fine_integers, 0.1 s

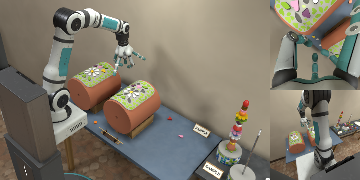R 581 14 312, 8 -9 -99, 15 99 -8, 34, tips 0 -25 132, 113 -37 129, 15 20 132, -15 20 132, -113 -37 129. Base. Camera -557 -982 1298, 62 50 -61, 65 -76 4
58114,1383,31214,2262,30458,-1296,3416,0,-2499,13240,11272,-3651,12884,1514,2011,13227,-1472,2031,13250,-11290,-3687,12906,0,0,0

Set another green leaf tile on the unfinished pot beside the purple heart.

60340,4281,32351,-2879,30053,-2030,3381,0,-2500,13242,11256,-3615,12934,1509,1943,13210,-1433,1968,13281,-11279,-3690,12915,-5,-13,1
